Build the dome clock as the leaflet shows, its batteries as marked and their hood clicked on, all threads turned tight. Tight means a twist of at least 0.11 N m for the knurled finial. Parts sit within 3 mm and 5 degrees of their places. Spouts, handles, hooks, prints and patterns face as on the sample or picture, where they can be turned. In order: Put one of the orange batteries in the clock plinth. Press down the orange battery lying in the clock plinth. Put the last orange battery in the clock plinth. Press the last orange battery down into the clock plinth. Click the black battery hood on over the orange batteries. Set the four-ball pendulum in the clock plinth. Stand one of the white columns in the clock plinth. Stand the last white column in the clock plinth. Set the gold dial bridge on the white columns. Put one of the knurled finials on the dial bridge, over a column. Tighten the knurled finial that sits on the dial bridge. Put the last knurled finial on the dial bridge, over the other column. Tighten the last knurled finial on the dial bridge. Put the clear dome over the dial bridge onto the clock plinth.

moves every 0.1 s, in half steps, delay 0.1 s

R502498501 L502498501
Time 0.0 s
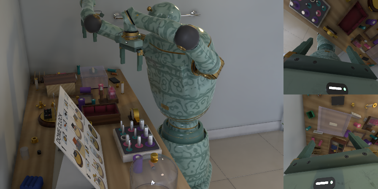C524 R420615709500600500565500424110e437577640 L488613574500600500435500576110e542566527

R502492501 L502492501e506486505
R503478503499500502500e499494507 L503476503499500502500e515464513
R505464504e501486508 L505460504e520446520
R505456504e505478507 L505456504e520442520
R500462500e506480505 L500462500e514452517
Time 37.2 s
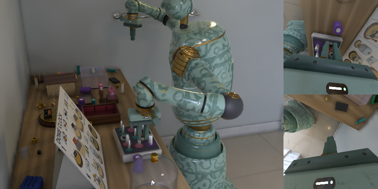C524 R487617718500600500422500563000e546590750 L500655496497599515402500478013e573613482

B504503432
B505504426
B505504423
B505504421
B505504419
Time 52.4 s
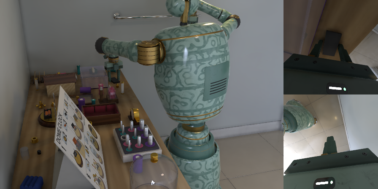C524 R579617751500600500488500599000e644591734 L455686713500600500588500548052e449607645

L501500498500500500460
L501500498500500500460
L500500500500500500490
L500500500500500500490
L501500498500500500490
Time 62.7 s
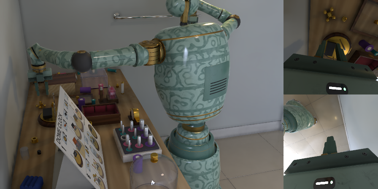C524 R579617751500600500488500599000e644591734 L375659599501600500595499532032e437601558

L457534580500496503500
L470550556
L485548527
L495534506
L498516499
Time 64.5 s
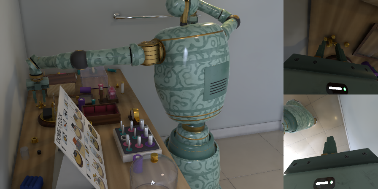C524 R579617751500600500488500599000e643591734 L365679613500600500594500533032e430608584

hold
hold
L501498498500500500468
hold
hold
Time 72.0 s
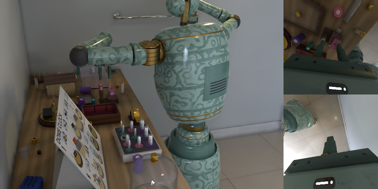C524 R579617751500600500488500599000e644591734 L452654642500600499589501545040e432599570

L578510578501504498500
L573514574501504498500
L569520567501504498500
L547528546
L523530522
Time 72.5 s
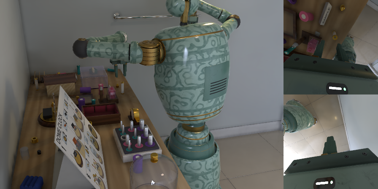C524 R579617751500600500488500599000e644591734 L471658661500600499591500542040e430599600

L508520507
hold
L502500501
L500500500
hold
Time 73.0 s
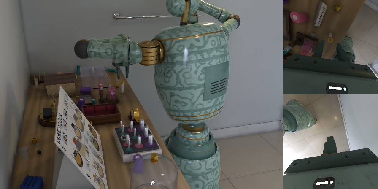C524 R579617751500600500488500599000e644591734 L473662663500600500591500542040e430601605

hold
hold
L497512503
L496526505502500501500
L496534505
L497532503
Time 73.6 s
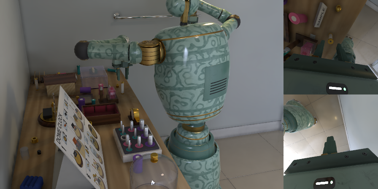C524 R579617751500600500488500599000e644591734 L472664663500600500591500542040e430603605

L499528502
L500524500
L501514498
L501504498
hold
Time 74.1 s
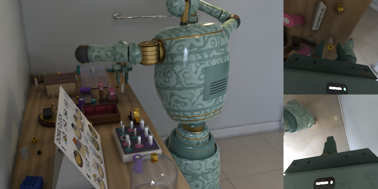C524 R579617751500600500488500599000e644591734 L472672664500600500591500542040e430607605

L500498500500500500460
hold
hold
hold
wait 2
L501484498
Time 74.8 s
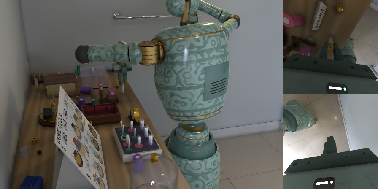C524 R579617751500600500488500599000e644591734 L472672664500600500591500542019e430607605

L501468498
L501460498
L500452500
L498434499
L498418496
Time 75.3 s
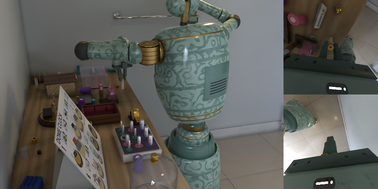C524 R579617751500600500488500599000e644591734 L472664664500600500591500542019e430602605

L487412481499502502500
L473416464
L455434445500502500500
L441450430500502500500
L435462422500504500500
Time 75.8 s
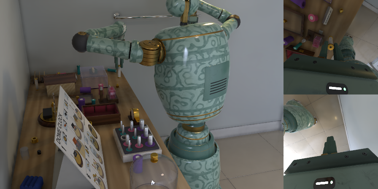C524 R579617751500600500488500599000e644591734 L466643657499600501591500541019e430590594

L433468418499504502500
L432474417
L432478417497502500500
L430480418497504500500
L429482417499504502500
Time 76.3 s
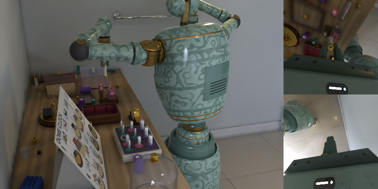C524 R579617751500600500488500599000e644591734 L451635638500600501592500539019e434593566

L430486416499504502500
L430488416
L430490418499502502500
L429492417499504502500
L429494414499504502500
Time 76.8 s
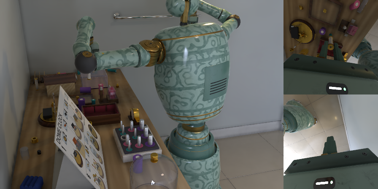C524 R579617751500600500488500599000e644591734 L430630615500600501594500535019e444599547

L429498414
L429502414499502502500
Re502500501 L429504414499504502500e526498473
L429508414e524490478
L432514417497502503500
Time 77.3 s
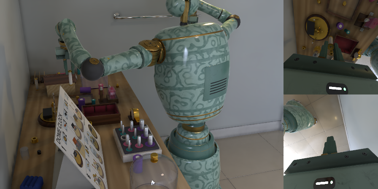C524 R579617751500600500488500599000e644591734 L412630592500600502595499532019e452602538

L436526424497502503500
L443534432
L464538456499502502500
L483536480
L495524493
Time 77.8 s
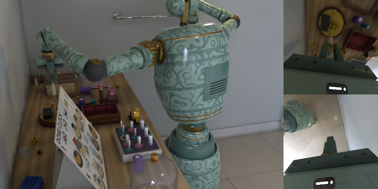C524 R579617750500600500488500599000e643591734 L397637575500600502595500530019e454603535

hold
hold
hold
hold
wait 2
L505500485500498500500e505508494
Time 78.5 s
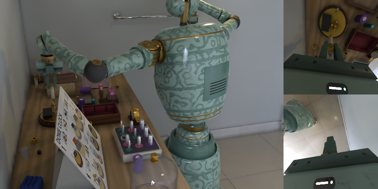C524 R579617751500600500488500599000e643591734 L396640574499600501595500530019e455604535

L509500474500498497500e511510491
L508506478500498497500
L504512490
L498514499
L499512502
